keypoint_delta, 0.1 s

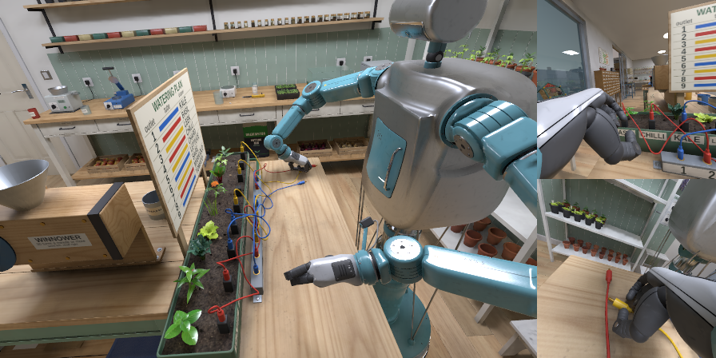R 113 648 1065, 10 94 31, 95 0 -31, 10, tips 18 30 106, 18 65 107, 6 44 74. L 26 482 364, -64 65 41, 74 41 53, 12, tips 17 -28 106, 17 -66 108, 6 -44 74. Base. Camera 652, -4 54 84, 100 7 0

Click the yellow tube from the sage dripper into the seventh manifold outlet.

R500508500495500502504500499t500500500i500500500m500500500 L500500500503502502497498498t500501500i500500500m500500499 B500500500
